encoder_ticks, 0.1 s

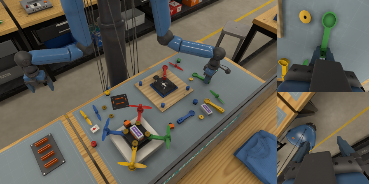R joints 67 -9 121 0 -112 -57, 191 -480 910, 0 0 -100, -17 -98 0, 94. L joints 48 7 87 0 -93 162, 347 513 815, 1 0 -100, -50 87 0, 21. Torso joints 748. Base. Camera 989 -162 1720, -59 19 -78, 30 95 0
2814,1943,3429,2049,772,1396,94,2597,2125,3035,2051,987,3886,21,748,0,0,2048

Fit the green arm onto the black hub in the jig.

2814,1943,3429,2049,772,1396,94,2596,2125,3045,2050,977,3886,0,748,0,0,2048
